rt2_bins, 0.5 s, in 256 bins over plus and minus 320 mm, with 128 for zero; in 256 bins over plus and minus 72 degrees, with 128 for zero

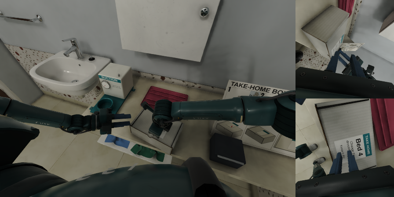R 414 82 111, 24 10 -96, 96 -19 22, 16. L 394 224 144, 55 -80 -24, 31 -7 95, 32. Base. Head 19 46. Camera 106 27 633, 66 23 -72, 33 -94 0

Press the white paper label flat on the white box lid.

0 124 92 148 128 129 128 116 128 128 128 128 128 128 112 128 128 128 128 128
